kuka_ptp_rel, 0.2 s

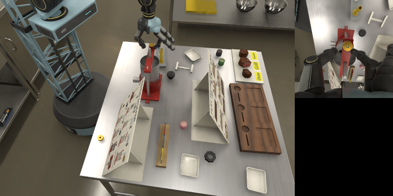R joints -8 26 3 113 -2 41 -14, 641 111 277, -1 0 -100, 89 46 -1, 39, tips 0 -32 176, 30 124 157, 0 31 178, -30 124 157. Torso joints 567. Base. Camera 1126 -638 1024, -33 48 -81, 84 54 -2

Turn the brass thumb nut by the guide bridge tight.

PTP_REL {A1 0.37, A2 0.60, A3 1.82, A4 -0.49, A5 -1.42, A6 -0.10, A7 -5.22}
GRIP(36.5)
SET_middle({middle_x 0.0, middle_y -0.9, middle_z 0.5})
